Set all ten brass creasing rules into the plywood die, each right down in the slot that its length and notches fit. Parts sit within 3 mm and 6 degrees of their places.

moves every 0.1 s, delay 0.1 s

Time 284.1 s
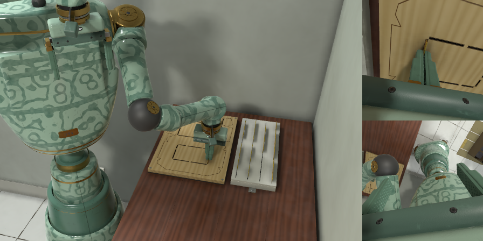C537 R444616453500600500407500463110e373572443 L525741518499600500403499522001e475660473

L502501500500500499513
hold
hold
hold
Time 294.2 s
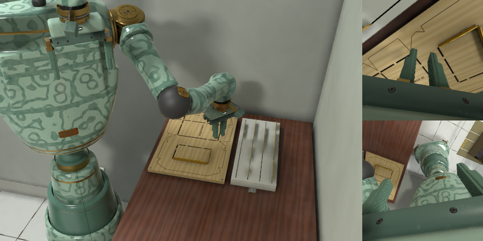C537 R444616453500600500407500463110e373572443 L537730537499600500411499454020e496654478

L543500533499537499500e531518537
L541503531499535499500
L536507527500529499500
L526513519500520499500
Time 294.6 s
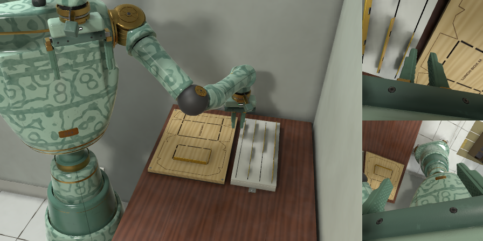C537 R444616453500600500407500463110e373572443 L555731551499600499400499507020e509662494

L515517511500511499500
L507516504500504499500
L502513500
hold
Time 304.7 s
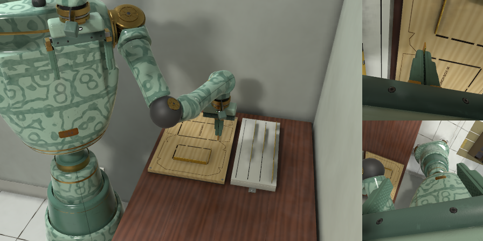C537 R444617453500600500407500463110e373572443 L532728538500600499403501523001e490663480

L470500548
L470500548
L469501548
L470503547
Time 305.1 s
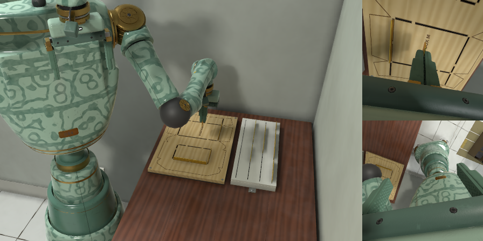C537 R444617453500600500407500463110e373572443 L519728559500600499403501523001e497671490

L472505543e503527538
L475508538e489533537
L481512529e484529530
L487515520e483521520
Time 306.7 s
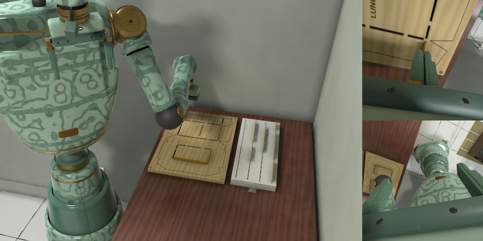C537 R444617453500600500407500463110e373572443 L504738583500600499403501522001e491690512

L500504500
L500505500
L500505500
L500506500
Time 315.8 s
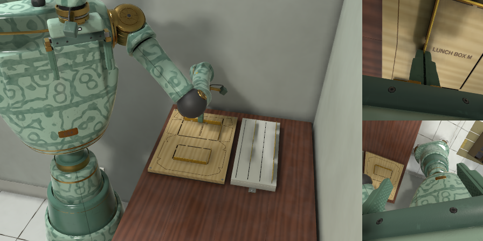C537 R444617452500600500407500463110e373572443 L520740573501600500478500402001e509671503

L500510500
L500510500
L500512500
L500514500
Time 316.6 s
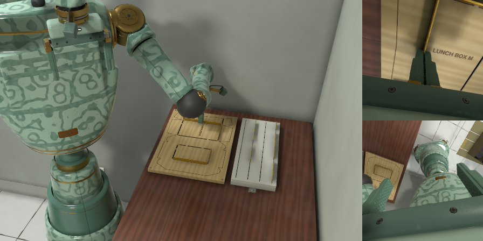C537 R444617453500600500407500463110e373572443 L520741573500600499478499403001e509672503

hold
hold
L500500501500500500500
hold
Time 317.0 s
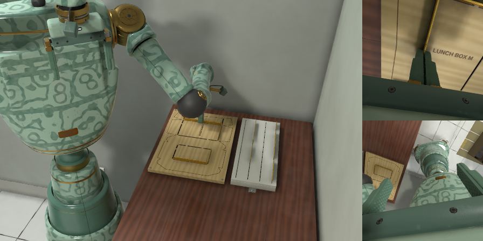C537 R444617452500600500407500463110e373572443 L520741573501600499478499403001e509672503

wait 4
L500500500
hold
hold
L500500500500500500513
hold
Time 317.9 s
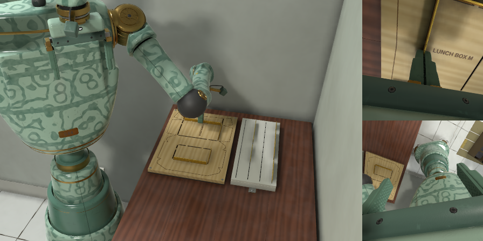C537 R444617453500600500407500463110e373572443 L520741573501600499478499403001e509671503

hold
hold
L500498501500500500506
L501492501501499500500
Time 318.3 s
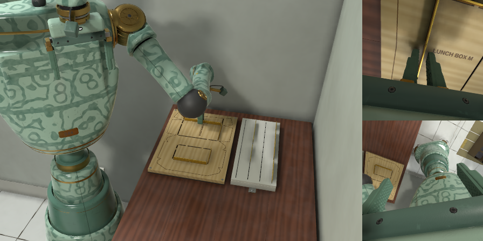C537 R444617453500600500407500463110e373572443 L520741573501600499478499403020e509671503

L503485500501498500500
L508481499500494500500
L517481498500489500500
L531485496500482500500
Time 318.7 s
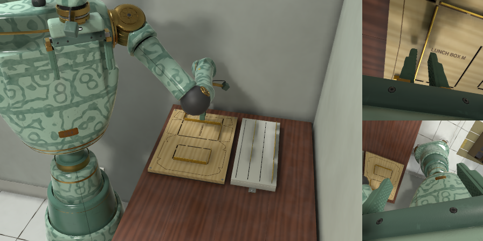C537 R444617452500600500407500463110e373572443 L523735572501600500484500401020e511668502

L544489494500475500500
L551492492500470500500
L554493492500468499500
L555495492500466499500
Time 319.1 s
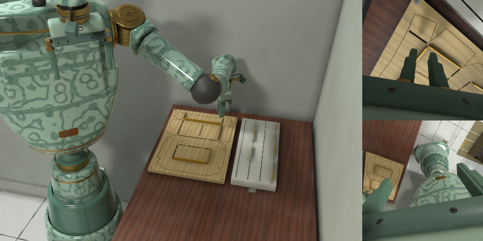C537 R444617453500600500407500463110e373572443 L542731569500600500523500403020e519658503

L556498492500464500500
L555499491500463500500
L555499491500464499500
L555500491500465499500
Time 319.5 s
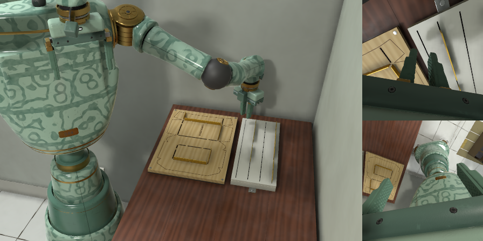C537 R444617453500600500407500463110e373572443 L566730566499600500570501428020e526649509

L552501492500467499500
L547504493500471499500
L539509493500477499500
L526514495500485499500
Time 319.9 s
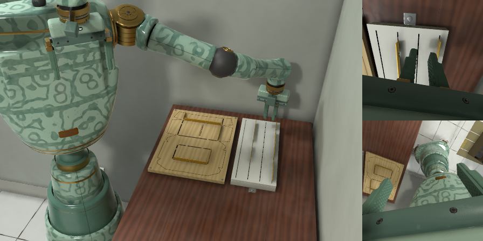C537 R444617453500600500407500463110e373572443 L589731562499600501594501467020e532647524

L514517498500492499500
L505517499499496499500
L500513499
L499507500
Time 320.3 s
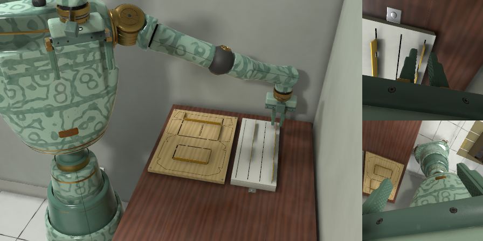C537 R444617453500600500407500463110e373572443 L594737561500600501598500478020e532653538

hold
hold
hold
hold
L499498499500500500494e499503495
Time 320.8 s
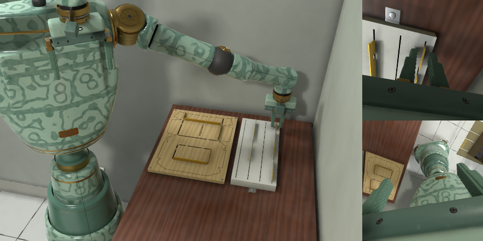C537 R444617453500600500407500463110e373572443 L594738561500600500598500478020e531654539

L499497498500501500480e498503493
hold
L499498500
L499492500
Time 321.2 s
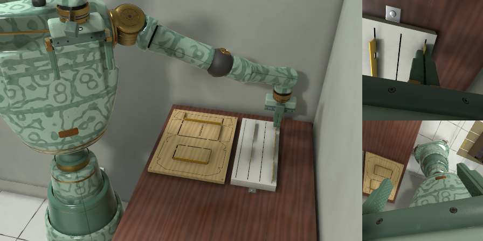C537 R444617452500600500407500463110e373572443 L594738561500600500597500477001e531655537

L499485500
L497481501
L492480502
L483483504
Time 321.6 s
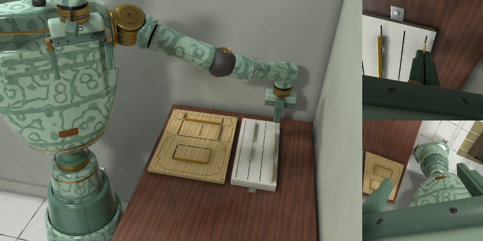C537 R444617453500600500407500463110e373572443 L593731561500600500597500477001e532651532

L474488506
L464494509500500500500
L456498512
L451499513
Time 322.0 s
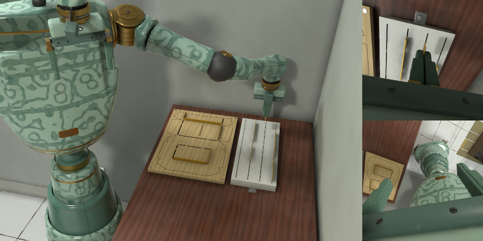C537 R444617452500600500407500463110e373572443 L580727564501600500597499477001e530648519

L448500513
L448502513
L449505513
L453507512
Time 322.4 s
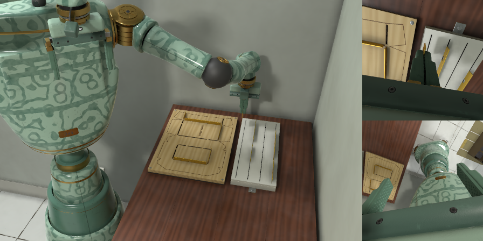C537 R444617452500600500407500463110e373572443 L558728570501600500597499477001e527648509

L460509511
L472513508
L483516505
L492516503
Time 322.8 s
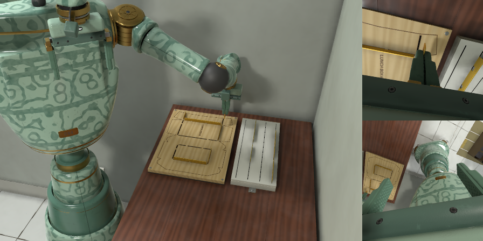C537 R444617453500600500407500463110e373572443 L543732573500600500597500477001e525651508

L497513501
L499509500
L500505499
hold
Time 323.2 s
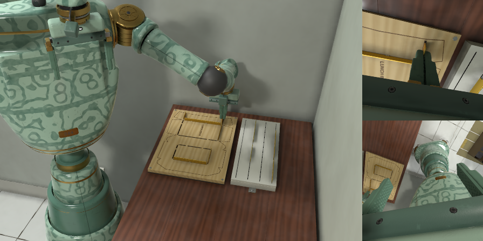C537 R444617453500600500407500463110e373572443 L542738574500600500597500477001e524655509

hold
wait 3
L500500501500499500500
L500501501
L500503501
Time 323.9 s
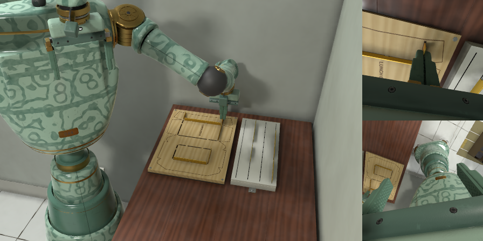C537 R444617453500600500407500463110e373572443 L542738574500600500598500478001e524655509

L500504500
L500505500
L499505500
L499505500
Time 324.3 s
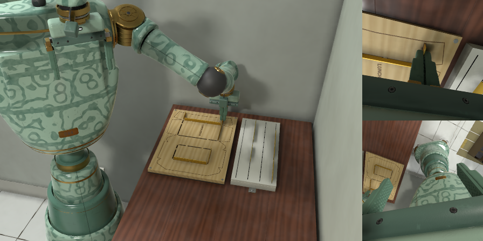C537 R444617452500600500407500463110e373572443 L542740574500600500598500478001e523656510

L499506500
L500507500
L500508500
L499508500
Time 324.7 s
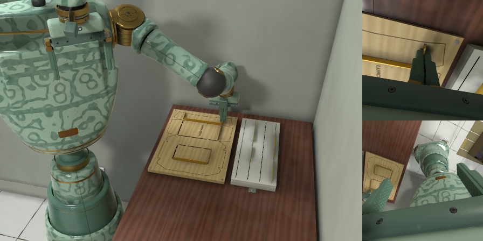C537 R444617452500600500407500463110e373572443 L542741574500600500598500478001e523657510

L499509500
L499510500
L500512500
L500514500
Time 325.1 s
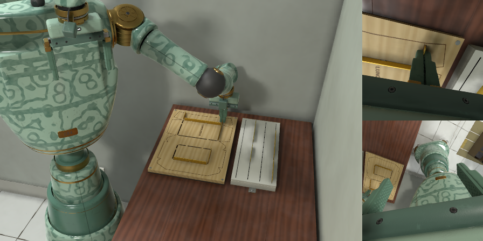C537 R443617452500600500407500463110e373572443 L542742574501600500598500478001e523658511

L500516500
hold
L502502501
hold
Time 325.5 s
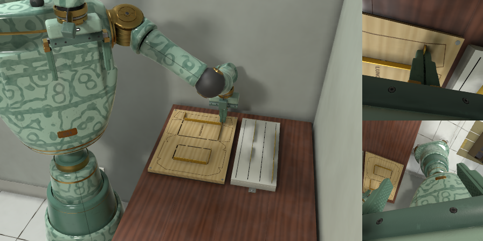C537 R443617452500600500407500463110e373572443 L542742574501600500598499478001e523658511

hold
hold
hold
L500500500500500500500
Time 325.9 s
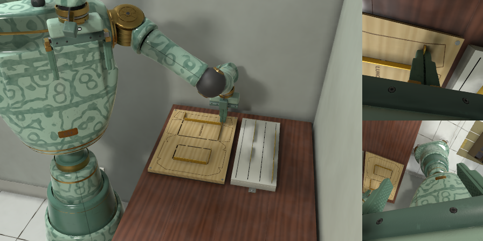C537 R444617452500600500407500463110e373572443 L542742574500600500597500478001e523657511

hold
hold
hold
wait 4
L500499500500500500513
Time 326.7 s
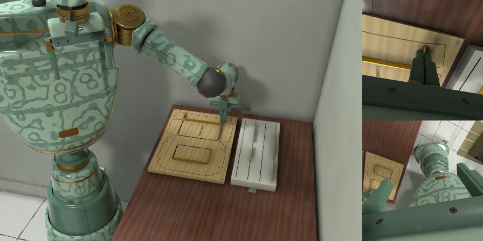C537 R444617453500600500407500463110e373572443 L542742574499600500597501478001e523657511

hold
hold
L499500500
L499499500500500500506
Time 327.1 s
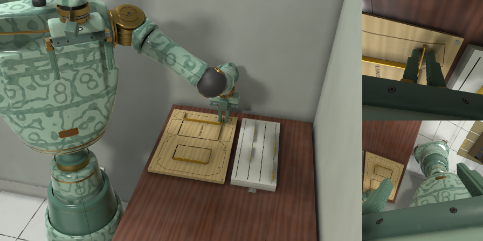C537 R444617453500600500407500463110e373572443 L543742574499600500597501478014e523657511

L501494501500500499500
L502488499
L504483492
L507481482
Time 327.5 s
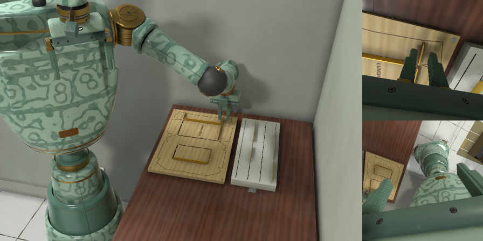C537 R444617453500600500407500463110e373572443 L543738573500600500597500478020e524656510

L514483468
L519488456
L521491449
L521493448
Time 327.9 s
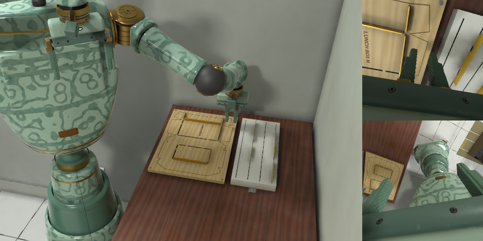C537 R444617453500600500407500463110e373572443 L550732558500600500597500478020e521648500

L521495449
L521497450
L520501452
L519506456
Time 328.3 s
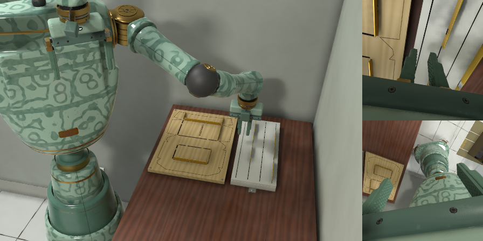C537 R444617453500600500407500463110e373572443 L559730536500600500597500478020e515643489

L513512468
L507516481
L503516492
L501513498
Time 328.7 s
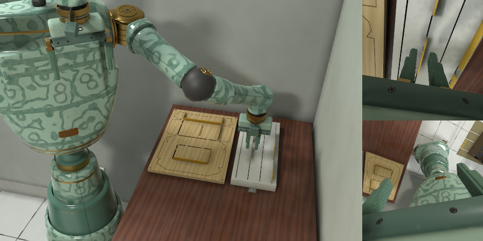C537 R444617452500600500407500463110e373572443 L564735523500600500597500478020e512644487

L500507501
hold
hold
hold
hold
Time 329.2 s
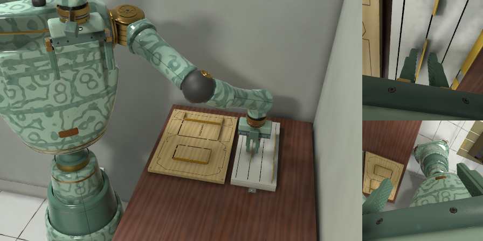C537 R444617453500600500407500463110e373572443 L564738523500600500597500478020e512647488

hold
hold
hold
L499499500500500500480
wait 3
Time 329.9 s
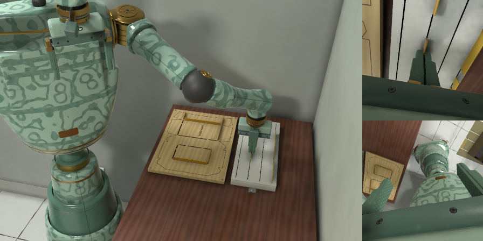C537 R444617453500600500407500463110e373572443 L564738523500600500597500478001e512647488

L500496501
L500489501
L498482500
L494479500
L486482501
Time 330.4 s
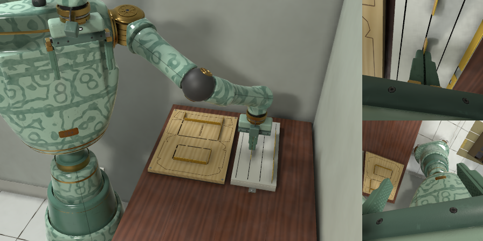C537 R444617453500600500407500463110e373572443 L564734523500600500597500478001e512644486

L477487503
L466492504
L455497504
L448499505
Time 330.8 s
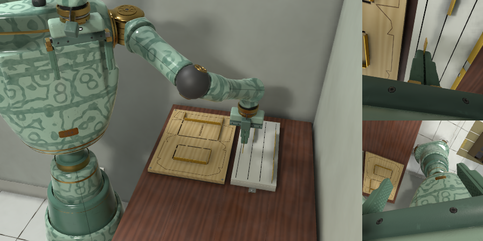C537 R444617453500600500407500463110e373572443 L554728524500600500597500478001e507639480

L445500506e472500481
L444500506
L443501506
L443501506
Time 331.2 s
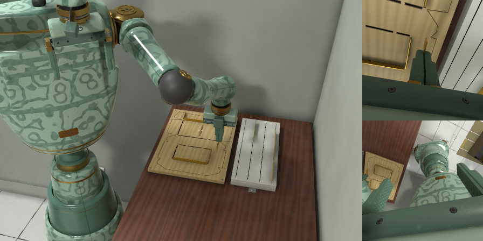C537 R444617452500600500407500463110e373572443 L531728527501600500597500477001e496639473

L444501506
L448503505
L453507505e475512494
L463511504e479515497
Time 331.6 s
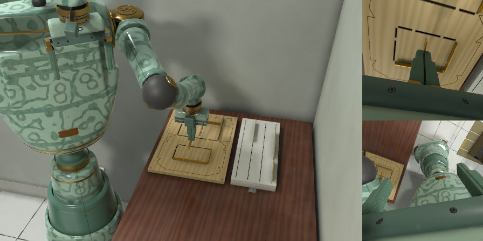C537 R444617453500600500407500463110e373572443 L507729529500600500597500477001e485640468

L475515503e486514499
L487516502e493513501
L495515501e497511502
L499511500e499507502
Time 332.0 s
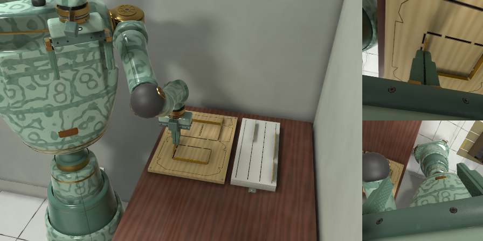C537 R444617453500600500407500463110e373572443 L495734530500600501597500478001e478646468

L500506500e500503501
L500503500e500502500
Le500501500
hold
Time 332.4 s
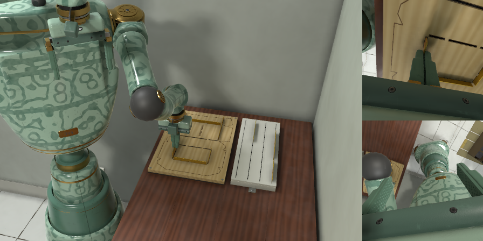C537 R444617453500600500407500463110e373572443 L495738530500600501597500478001e478648469

hold
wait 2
L500500501
L500501501
L500503500
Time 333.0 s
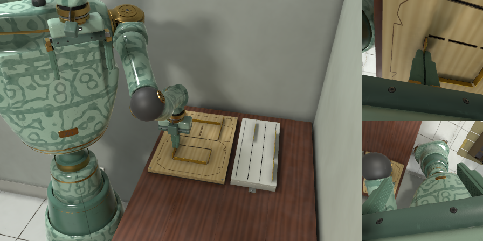C537 R444617452500600500407500463110e373572443 L495738530500600501597500478001e478649469

L500504500
L500505500
L500506501
L500507501
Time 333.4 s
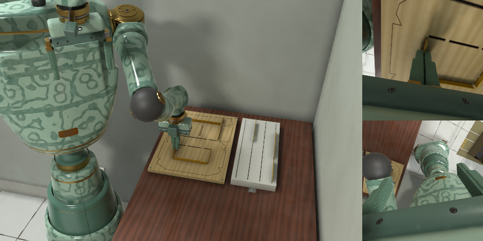C537 R444617452500600500407500463110e373572443 L495740530500600500597500478001e478649469

L500508501
L500508501
L500509501
L500509501
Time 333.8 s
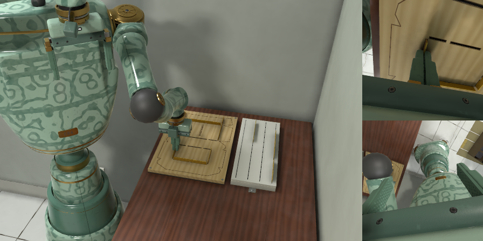C537 R444617452500600500407500463110e373572443 L495741530500600500597500478001e478651469

L500510501
L500512501
L500514501
L500516501
